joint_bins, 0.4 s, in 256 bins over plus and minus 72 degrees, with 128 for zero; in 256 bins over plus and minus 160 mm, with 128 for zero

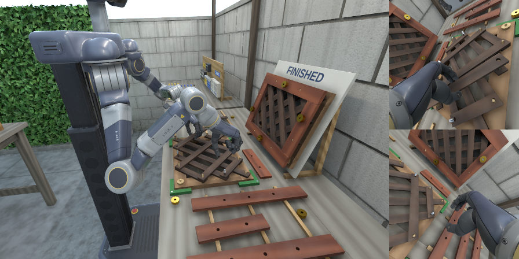R joints 72 34 -59 118 39 -92 -1, 442 -287 173, 1 0 -100, 99 17 1, 41, tips 14 19 124, 24 74 126, 6 75 125, -10 40 66, -22 40 59. L joints 50 47 -105 119 28 -66 28, 363 18 90, 2 -1 -100, -70 71 -2, 26, tips 15 -25 124, 24 -66 125, 6 -66 125, -10 -43 55, -22 -42 51. Torso joints 631. Base. Camera 274 -841 536, 10 90 -43, 99 -13 -4

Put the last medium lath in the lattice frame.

128 128 128 128 128 128 128 109 128 128 128 128 128 128 128 128 128 128 128 128 128 128 128 126 128 128 124 130 128 127 29 128 128 128 128 128 128 128 128 128 128 128 128 128 128 128 128 128 128 128
